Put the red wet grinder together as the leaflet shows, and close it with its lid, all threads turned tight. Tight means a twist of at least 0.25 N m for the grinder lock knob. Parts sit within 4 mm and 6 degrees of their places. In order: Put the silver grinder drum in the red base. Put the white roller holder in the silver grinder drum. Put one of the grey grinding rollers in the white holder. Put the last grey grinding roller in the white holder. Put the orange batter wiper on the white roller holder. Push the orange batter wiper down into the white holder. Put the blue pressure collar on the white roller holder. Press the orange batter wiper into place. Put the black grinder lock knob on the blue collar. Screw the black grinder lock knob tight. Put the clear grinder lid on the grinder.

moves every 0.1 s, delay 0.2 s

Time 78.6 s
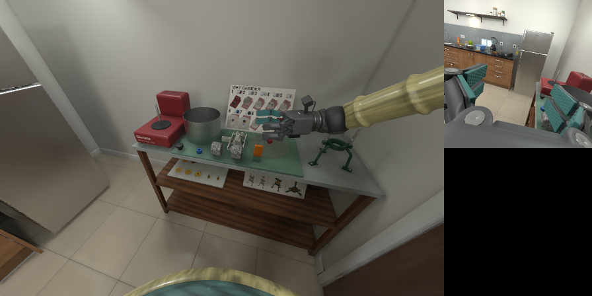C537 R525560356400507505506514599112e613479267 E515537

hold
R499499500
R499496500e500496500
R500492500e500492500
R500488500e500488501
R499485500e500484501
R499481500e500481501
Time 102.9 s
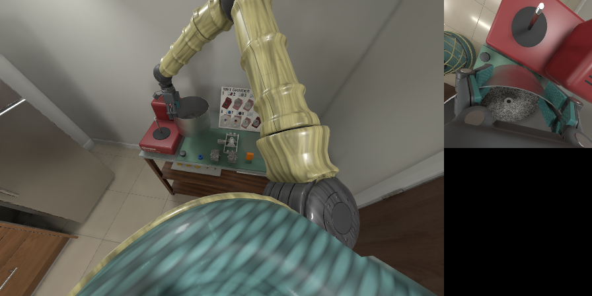C552 R424643429500600500494500600096e510515381 E461552

R486447497e489479484
R486447497e488480485
R484447497501500496500e486481485
R483449496501501496500
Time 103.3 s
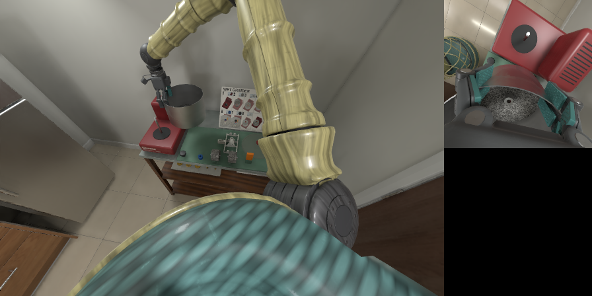C552 R417622429500600500496500600096e510506376 E461552

R482454496
R481460496
R482477496501500495500
R483496496
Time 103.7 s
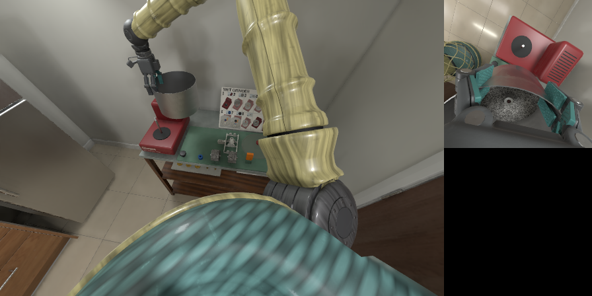C552 R411606428500600500497500600096e508503373 E461552

R488517497501501496500
R493529499e477512500
R498533499
R500527498
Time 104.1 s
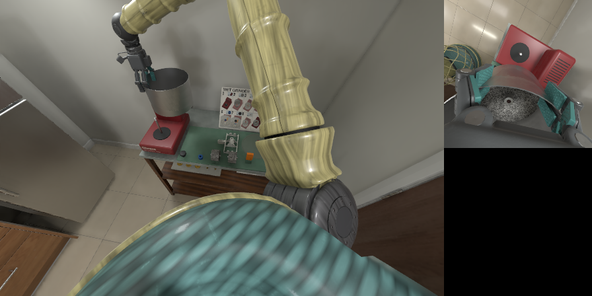C552 R403605427498600500498500600096e503504373 E461552

R501517497500501493500
R501508497
R501501498
R501500498
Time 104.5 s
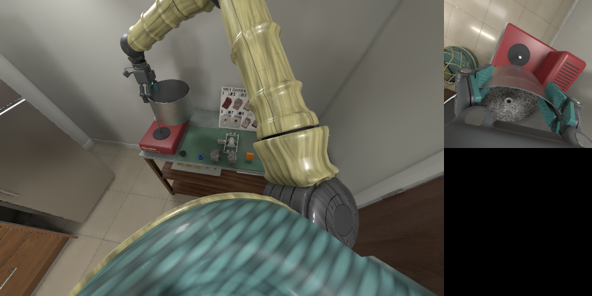C552 R402620427497600500499500600096e499510375 E461552

hold
hold
hold
R502492497
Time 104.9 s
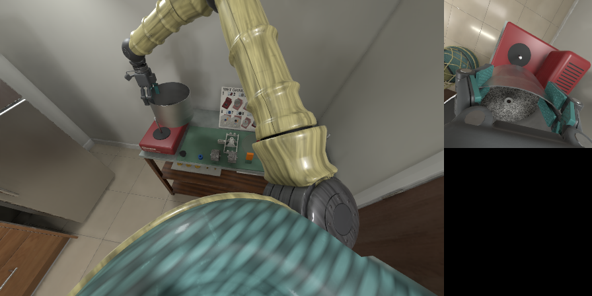C552 R402623427498600500499500600096e498512376 E461552

hold
hold
hold
hold
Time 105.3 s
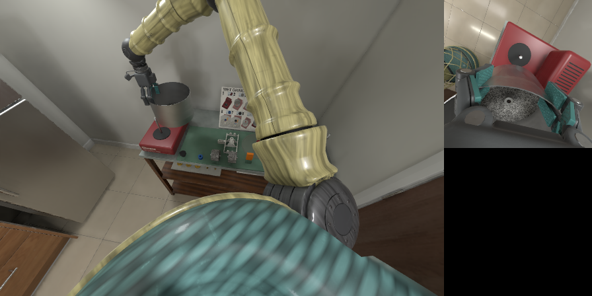C552 R402622427498600500499500600096e498511376 E461552

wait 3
R490494498501500494500
R477494497
R463493497e456512489
R456494497e450517487
R453494496
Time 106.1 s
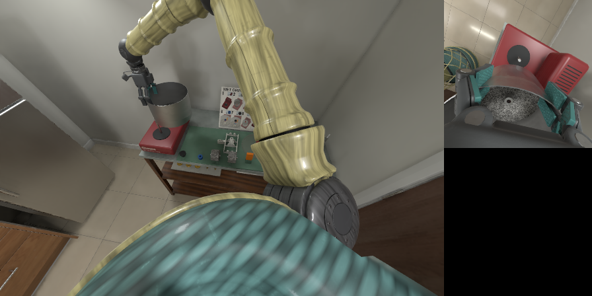C552 R397623427498600501499499600096e494513375 E461552

R455494496e454528491
R463494498e463529494
R473495499e469524493
R484496498e476515492
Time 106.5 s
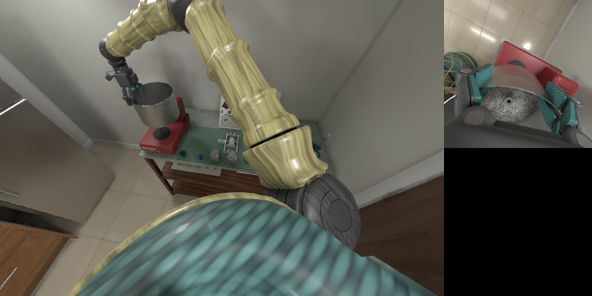C552 R377623427499600500499500600096e477523373 E461552

R493496498e483508493
R500497498e487505494
R502498498501500494500e488505494
R502498499
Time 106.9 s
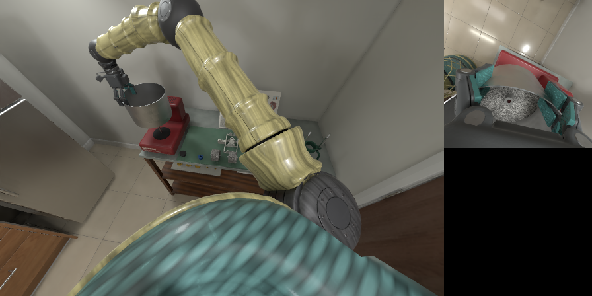C552 R368624427498600501499499600096e470530372 E461552

R502498499
hold
hold
hold
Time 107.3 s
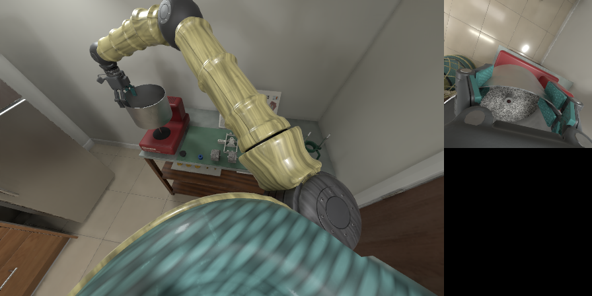C552 R368626427498600501499499600096e470531372 E461552

R502494497
R502496497
R502499498
R502500498
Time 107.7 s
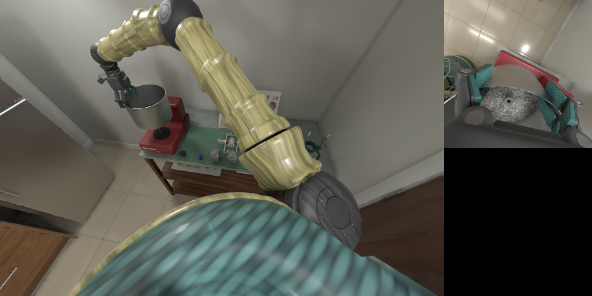C552 R368627427498600501499499600096e470531372 E461552

R502499498
hold
hold
hold
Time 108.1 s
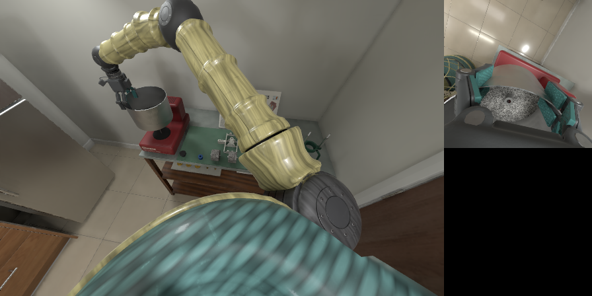C552 R368629427498600501499499600096e470532373 E461552

R502504498
R502516498
R501526498
R501529499
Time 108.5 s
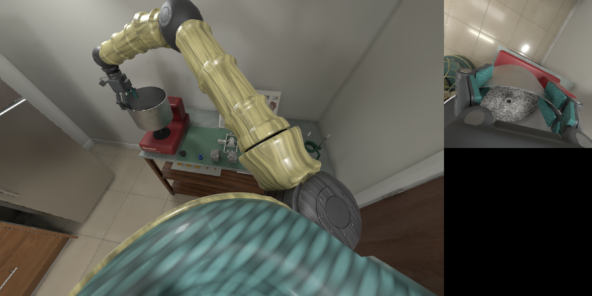C552 R368632427498600501499499600096e469534374 E461552

R502531498
R502529498e482521495
R502526498
R502521498
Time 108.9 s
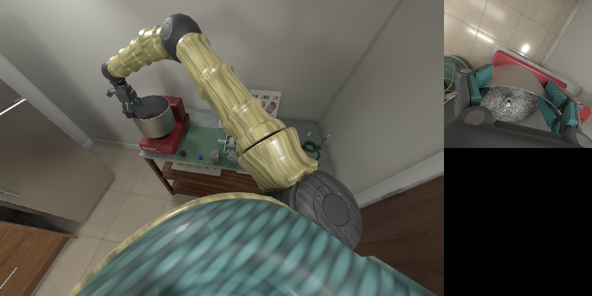C552 R368646427498600501499499600096e468541375 E461552

R502514498
R502506498
R502502498500500495500
R501501499500500497500
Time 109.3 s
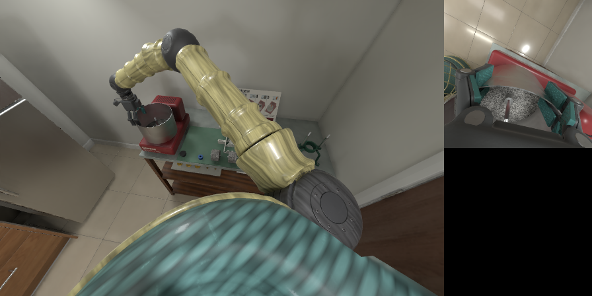C552 R368659427498600501499499600096e466548376 E461552

R500500499501500497500
R499501499501500498500
R498501499
R498499499501500499490
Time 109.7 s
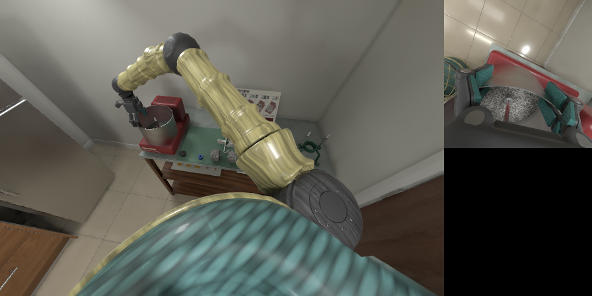C552 R368661427497600501499499600096e465551377 E461552

R497496499501500500490
R496494499501500500490
R495491499
R494489499502500500490
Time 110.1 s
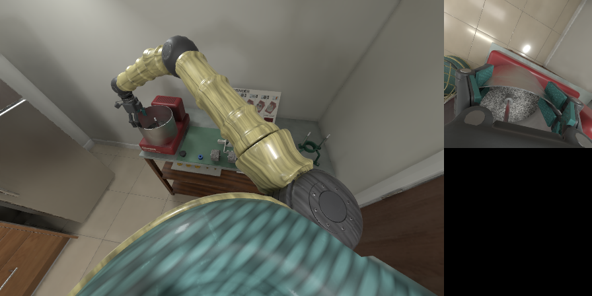C552 R367662427498600500499500600095e464553376 E461552

R497492499502500500475
R497495498
R499499499
hold
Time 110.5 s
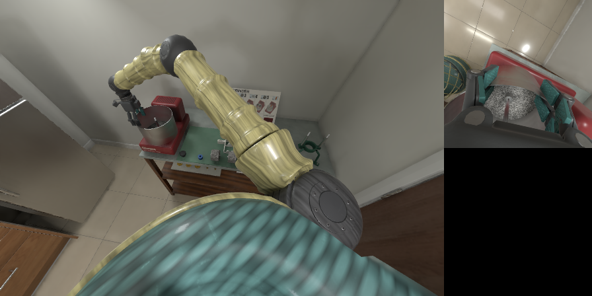C552 R366659428498600502499498600074e463551376 E461552

hold
hold
R500487499
R501473500
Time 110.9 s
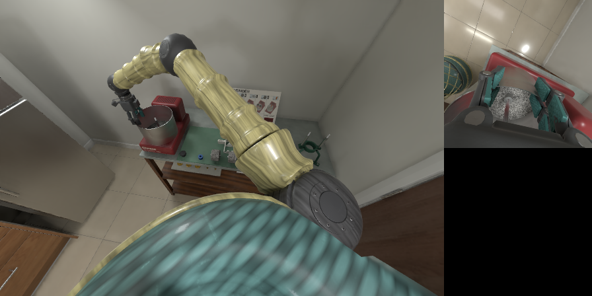C552 R365658428498600502499498600061e463551375 E461552

R504463500
R509463498500500501500
R519469498500501502500
R531479498499501503500e535466508
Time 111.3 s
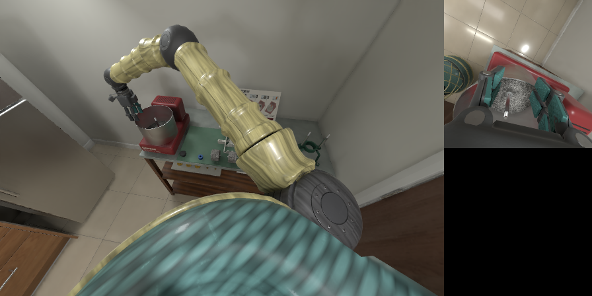C552 R367647428498600502499498600061e468541376 E461552

R543488498499501504500
R550495498499501504484
R552502497499501503500
R552506497500501503500
